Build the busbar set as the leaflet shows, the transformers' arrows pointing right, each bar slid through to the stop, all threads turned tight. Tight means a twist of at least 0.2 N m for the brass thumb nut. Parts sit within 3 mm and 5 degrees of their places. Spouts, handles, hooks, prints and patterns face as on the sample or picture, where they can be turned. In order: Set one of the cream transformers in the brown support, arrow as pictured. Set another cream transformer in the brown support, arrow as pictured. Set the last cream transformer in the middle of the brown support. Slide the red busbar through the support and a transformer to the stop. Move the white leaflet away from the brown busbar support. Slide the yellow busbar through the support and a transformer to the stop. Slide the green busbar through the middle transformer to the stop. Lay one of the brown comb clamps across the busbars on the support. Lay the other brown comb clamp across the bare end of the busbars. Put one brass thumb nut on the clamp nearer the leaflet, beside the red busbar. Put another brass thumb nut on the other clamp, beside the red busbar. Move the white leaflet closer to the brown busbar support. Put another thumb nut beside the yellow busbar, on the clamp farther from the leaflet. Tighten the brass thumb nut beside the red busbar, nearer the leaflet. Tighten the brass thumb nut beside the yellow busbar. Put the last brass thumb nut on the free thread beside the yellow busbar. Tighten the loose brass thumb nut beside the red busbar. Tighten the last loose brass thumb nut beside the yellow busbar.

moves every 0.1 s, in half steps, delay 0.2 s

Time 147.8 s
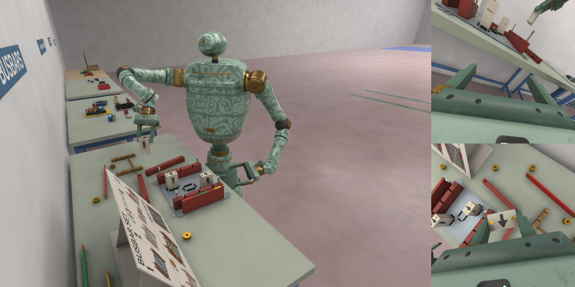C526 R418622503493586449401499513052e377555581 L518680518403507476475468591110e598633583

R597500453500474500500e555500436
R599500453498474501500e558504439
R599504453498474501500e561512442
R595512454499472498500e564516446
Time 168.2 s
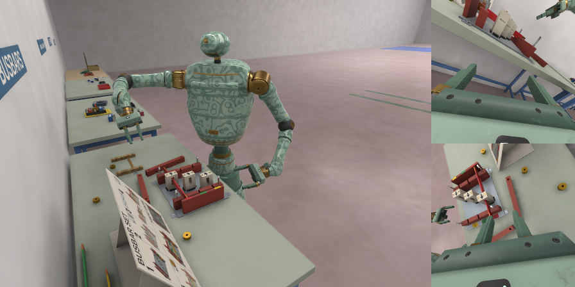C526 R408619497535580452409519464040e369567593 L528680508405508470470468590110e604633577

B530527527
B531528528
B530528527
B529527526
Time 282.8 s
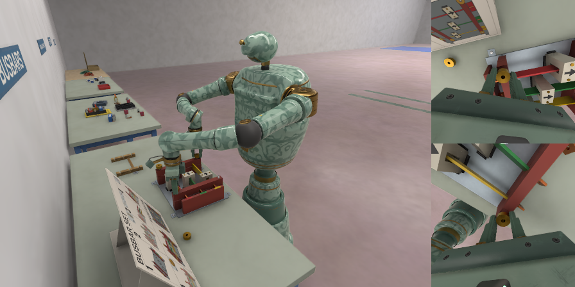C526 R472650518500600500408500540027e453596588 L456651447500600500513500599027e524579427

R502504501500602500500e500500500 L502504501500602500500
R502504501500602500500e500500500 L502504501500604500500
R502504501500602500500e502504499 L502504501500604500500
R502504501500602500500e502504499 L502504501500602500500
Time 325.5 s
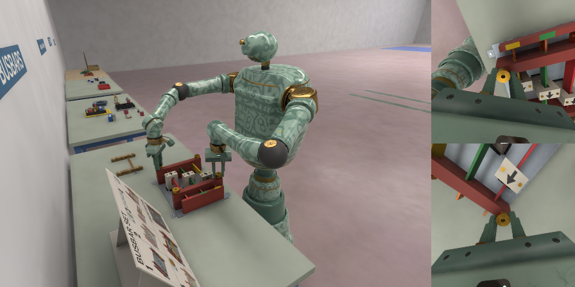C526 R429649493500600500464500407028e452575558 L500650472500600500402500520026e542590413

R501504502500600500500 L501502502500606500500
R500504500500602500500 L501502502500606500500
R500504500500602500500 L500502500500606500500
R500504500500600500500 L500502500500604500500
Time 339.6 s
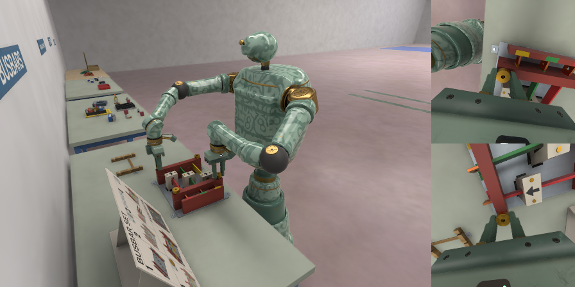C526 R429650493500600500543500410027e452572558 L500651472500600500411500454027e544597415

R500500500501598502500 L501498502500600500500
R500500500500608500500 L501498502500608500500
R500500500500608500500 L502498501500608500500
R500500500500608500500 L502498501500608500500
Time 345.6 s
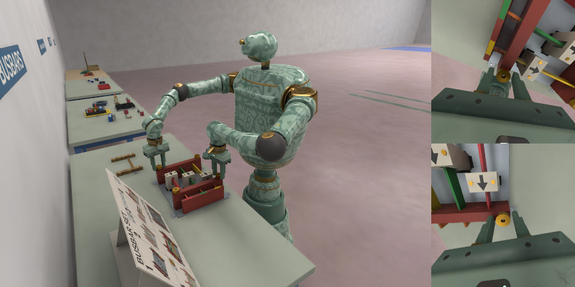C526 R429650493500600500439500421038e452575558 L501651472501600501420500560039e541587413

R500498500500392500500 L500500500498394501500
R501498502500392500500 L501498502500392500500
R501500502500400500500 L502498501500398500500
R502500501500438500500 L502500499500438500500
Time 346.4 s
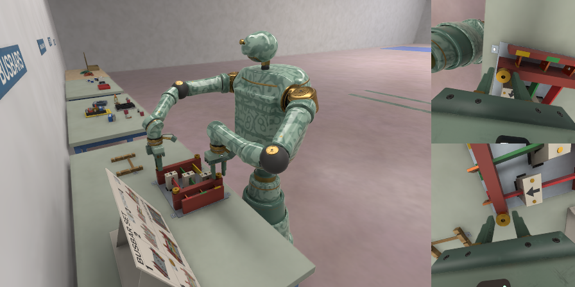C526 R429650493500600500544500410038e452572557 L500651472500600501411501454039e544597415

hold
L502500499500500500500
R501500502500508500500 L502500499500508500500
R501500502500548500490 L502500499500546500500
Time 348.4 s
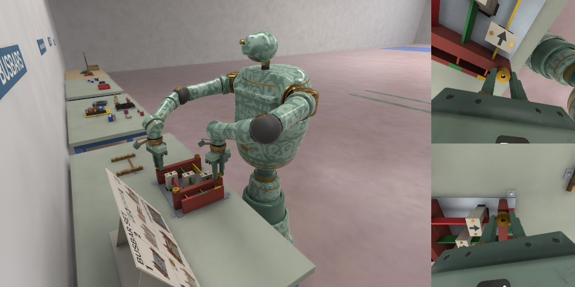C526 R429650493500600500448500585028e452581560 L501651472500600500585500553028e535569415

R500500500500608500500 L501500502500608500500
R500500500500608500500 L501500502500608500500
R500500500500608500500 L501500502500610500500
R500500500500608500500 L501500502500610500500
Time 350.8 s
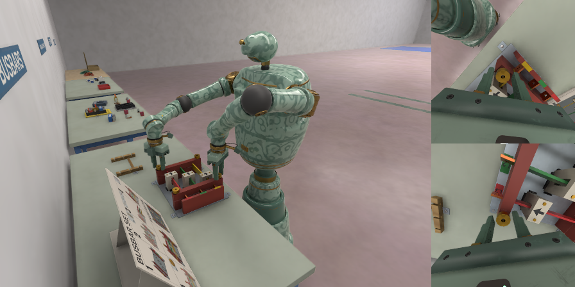C526 R429650493500600500595500470039e454591560 L501651472501600500470500405039e529552423

R502498499500392500500 L500498500501392502500
R502498501500392500500 L502500499501392502500
R501498502500392500500 L502500501500392500500
R500498500500392500500 L501500502500392500500
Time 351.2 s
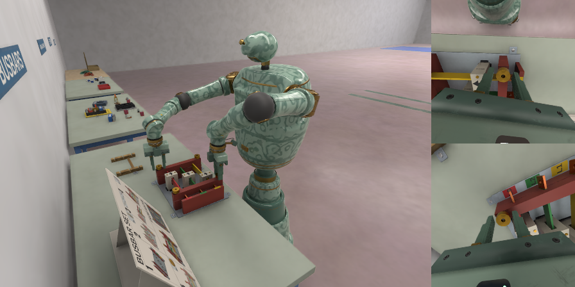C526 R429650493500600500587500550039e453587561 L501651472500600500550500413039e531557419

R500500500500392500500 L500500500500392500500
R502498499500390500500 L502500499500392500500
R502498499500390500500 L502498499501392502500
R502498499500392500500 L500498500501392502500
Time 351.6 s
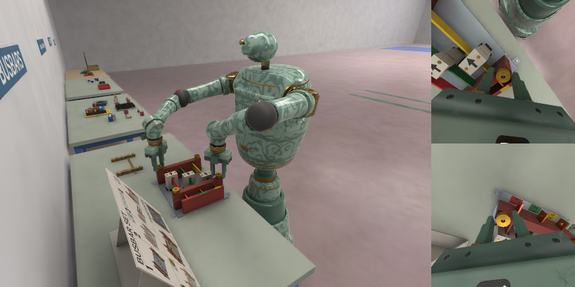C526 R428650493499600500521500598039e452583560 L501651472501600500598499479039e533563417

R501500502500392500500 L501500502500392500500
R500498500500392500500 L501500502500392500500
R500498500500392500500 L502500499500392500500
R500498500500392500500e500496500 L502500499500392500500
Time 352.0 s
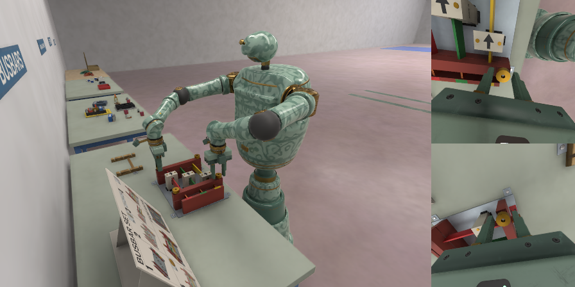C526 R429650493500600500442500581039e452580560 L501651472501600500582499558039e536570415

R502500501500392500500 L500500500500392500500
R501500502500392500500 L501500502498392501500
R500498500500392500500 L502500501498392501500
R502498499500392500500 L502500501500392500500
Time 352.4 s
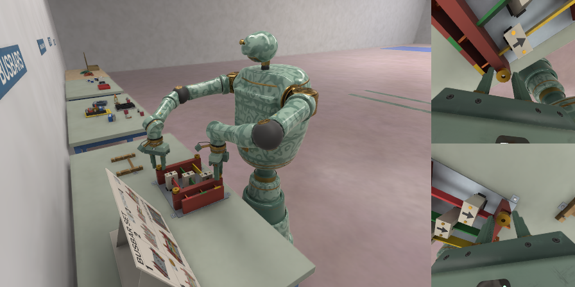C526 R428650493499600500401499512039e452578559 L500651472501600500512500599039e538577413

R502498499500392500500 L502500499500392500500
R501500502502392499500 L500500500500392500500
R501500502502390499500 L501500502500392500500
R500498500499390498500 L501500502500392500500
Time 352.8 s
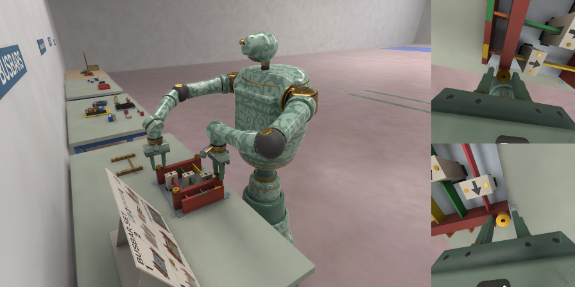C526 R429650493499600500424500435039e452575558 L501651472501600500435500576039e540584413

R500498500499392498500 L500500500500394500500
R502498499500392500500 L500498500500394500500
R502498499500392500500 L502498501498392501500
R501498502500398500500 L502500501498398501500
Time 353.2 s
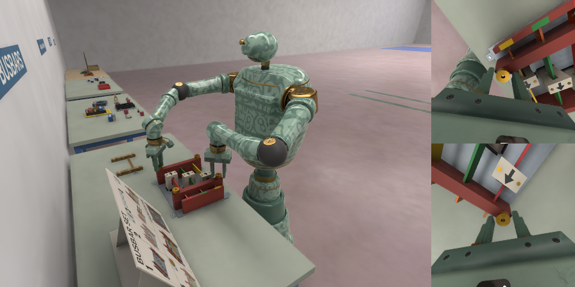C526 R429650493500600500498500400039e452573558 L500651472500600501400500503039e543592414

R501500502500438500500 L501500502500438500500
hold
R500500500500498500500 L500500500500498500500
R500500500500500500482 L502500499500500500482
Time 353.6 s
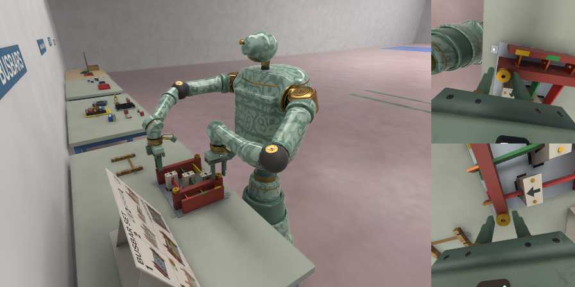C526 R429650493500600500545500411039e452572557 L500651473500600500410500456039e544597415

hold
R502498501
hold
R502498501500508500500 L501500502500508500492
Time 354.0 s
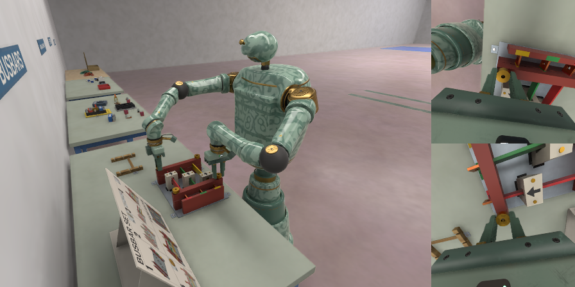C526 R428650493500600500545500411027e452572557 L500651472500600500410500455026e544597415

R502498501500544500492 L501500502500546500500
R502498501500584500500 L501500502500584500500
R502498501500600500500 L501500502500600500500
R502498501500604500500 L502500501500602500500
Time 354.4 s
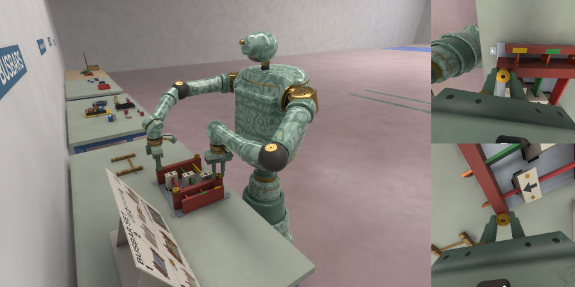C526 R428650493500600500514500401026e452573557 L500651472500600500401500488026e543594414

R502498499500604500500 L502500501500604500500
R502498499500606500500 L501500502500604500500
R502498499500604500500e500516506 L501500502500604500500
R502498499500604500500 L501500502500604500500
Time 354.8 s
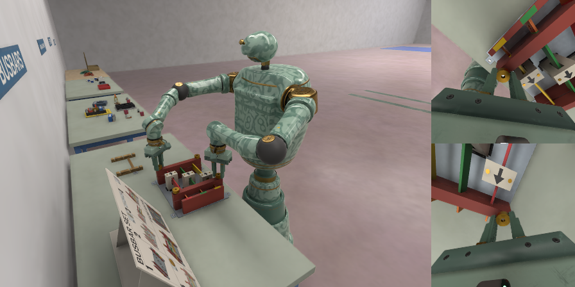C526 R428650493500600500439500421026e452574558 L500651472500600500422500562026e541586413

R502498499498604501500 L501500502500604500500
R502498499498604501500 L501500502500604500500
R502498499500602500500 L502500501500602500500
R500498500500602500500 L502500501500602500500
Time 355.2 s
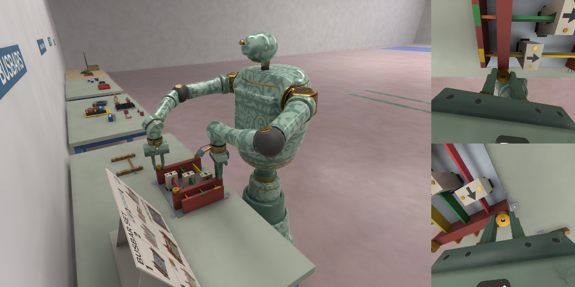C526 R429651493500600500401500489026e452577559 L501651472500600500490500599026e538579413

R500498500500604500500 L502500501500604500500e489464505
R500498500500604500500 L501500502500604500500
R500498500500604500500 L501500502500604500500
R500498500500604500500 L501500502500604500500
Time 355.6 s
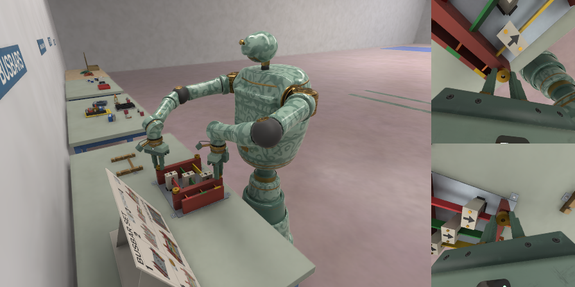C526 R429651493500600500422500563026e452579559 L501651472500600500564500577026e536571414

R500498500500604500500 L502500499500604500500
R500498500501604502500 L500500500500604500500
R500498500501604502500 L500500500500602500500
R500498500500604500500 L500500500500602500500
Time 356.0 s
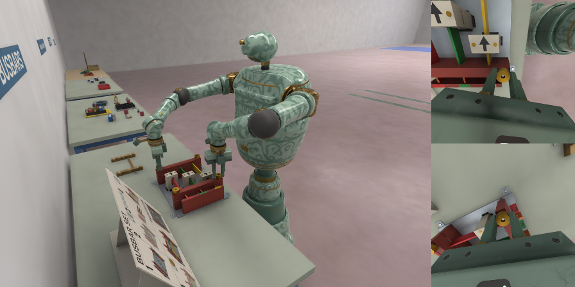C526 R429651493500600500490500600026e452582560 L501651472500600500600500508026e534565416

R500498500500604500500 L500500500500604500500
R500498500500602500500 L500500500500604500500
R500498500500602500500 L500500500500602500500
R501498502500604500500e504520501 L500500500500602500500
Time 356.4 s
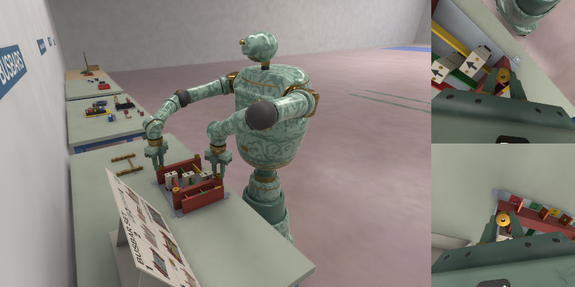C526 R429651493500600500564500577026e453585560 L501651472500600500576500435026e532559418

R501498502500604500500 L500500500500604500500
R501498502500604500500 L500500500500604500500
R501498502500602500500 L500500500500604500500
R501498502500596500500 L500500500500596500500
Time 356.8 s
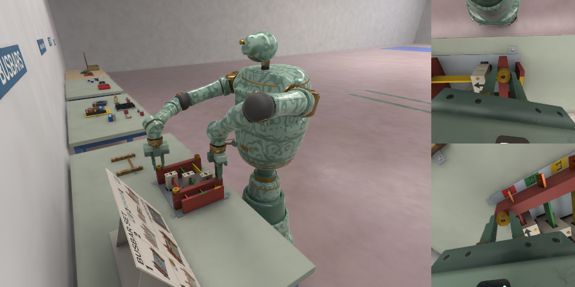C526 R429651493500600500600500508026e454589560 L501651472501600500507500400026e530554421

R501498502500562500500 L500500500500560500500
R501498502500526500500
L500500500500508500500
hold
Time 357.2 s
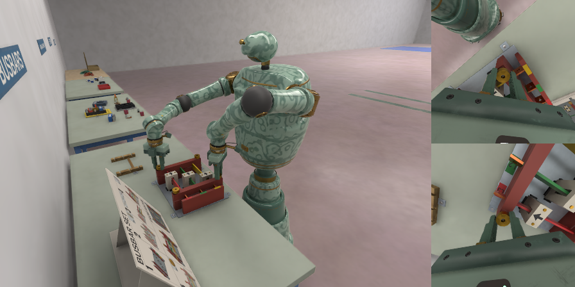C526 R429651493499600500593500464027e454591561 L501651472501600500464501407026e529552423

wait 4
R500496500
hold
hold
R500496500500502500514 L500500500501504502514
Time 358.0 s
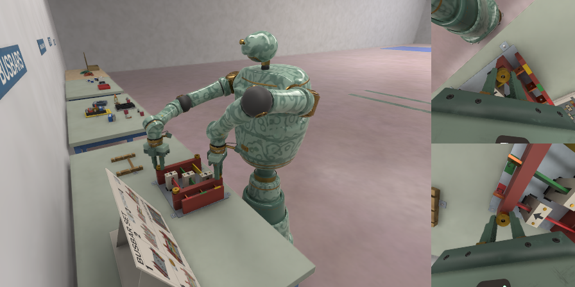C526 R429651493500600500593500463027e454591561 L501651472501600501463501407026e529552423

hold
hold
L502498501
R500496500501500502500 L502496501500498500500
R500490500499496504500 L501490502501494502500
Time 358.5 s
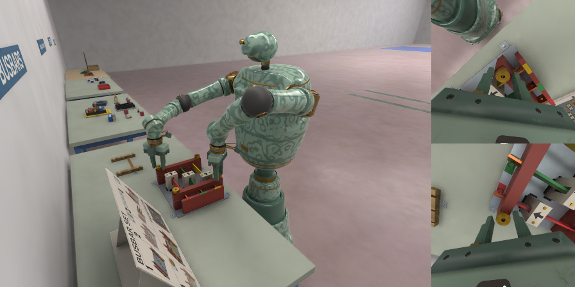C526 R428650493500600500593500463041e454591560 L501652472500600501461501408040e530552423

R500478500498490507500 L499480502502490506500
R500462500496486509500 L499470502502488508500
R505446505493484514500 L498458501505484511500
R515438517491480519500 L496446501504478515500
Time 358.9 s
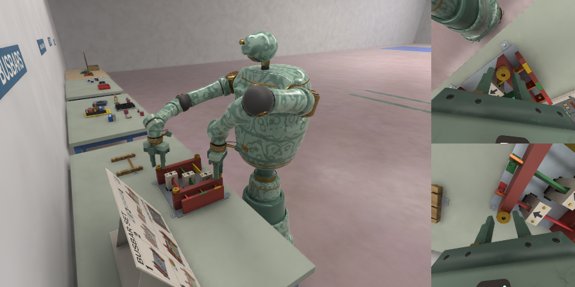C526 R428647493495600499594504467041e453588563 L500648472497600502466501406040e532549421

R526436526489476522529 L496438501505476517529
R534436532489476522500 L497434503503476520500
R538440533489476520500 L496434501503476520500
R538442533486476518500 L496436499503476520500
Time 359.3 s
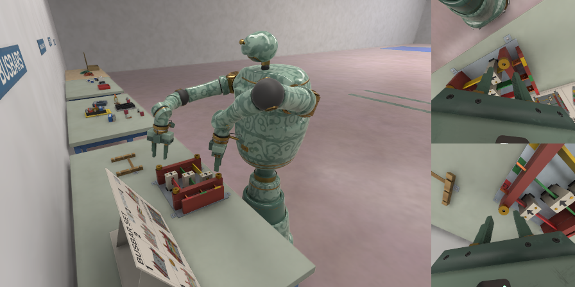C526 R432633497481598490597517482069e450583576 L499636473485599504482501402067e540543417

R535448532488478516500 L496442499501478518500
R530458527489482513500 L498452499500482515500
R522468519492486510500 L498466499501486510500
R515480510495490505500 L498480499500492506500
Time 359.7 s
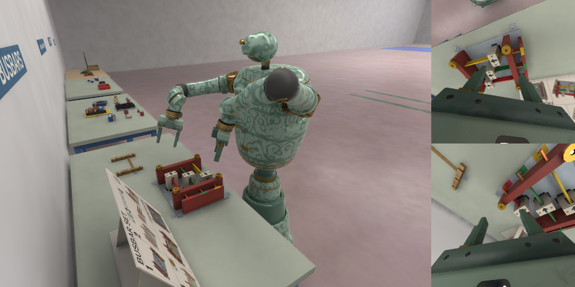C526 R440621504471593476595530497070e449580589 L498623472470595501500501400069e547536415

R508490506 L498488501499496502500
R503496503 L501494502
R500498500500500500500 L500498500500500500500
hold
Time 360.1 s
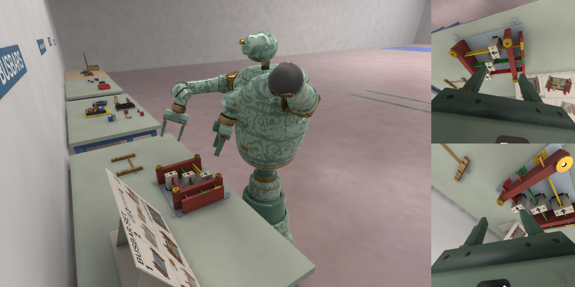C526 R443618506469591472594533501070e449579592 L498619472467594499506501400069e547535416

R502500499 L502500499
hold
hold
hold
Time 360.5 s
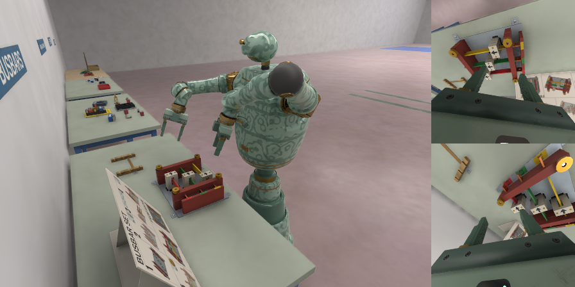C526 R443618506469591472594533501070e449579592 L498619472467594499506501400069e548535416

hold
hold
hold
hold
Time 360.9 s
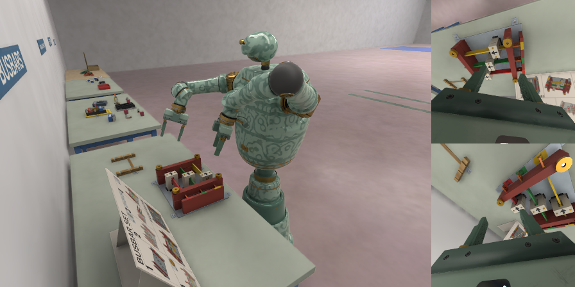C526 R443618506469591472594533501070e449579592 L498619472467594499505501400069e548535416

hold
hold
hold
hold
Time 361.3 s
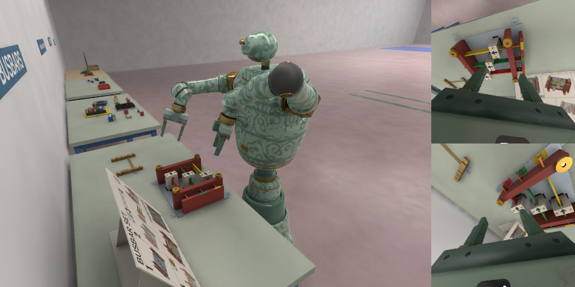C526 R443618506469591472594533501070e449579592 L498619472467594499505501400069e548535416

done
